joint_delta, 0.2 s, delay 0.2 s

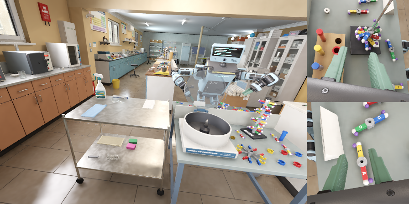R joints 118 83 -104 104 -50 61 -83, 434 -353 91, 3 68 -74, 100 -4 0, 36. L joints 129 36 -92 80 -48 71 -61, 572 91 252, -13 -66 -74, -98 18 1, 36. Torso joints 351. Base. Camera 1831 -689 618, -91 -7 -40, -11 99 6

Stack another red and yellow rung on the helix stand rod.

R487493496497498485493500 L500499500499500500500500
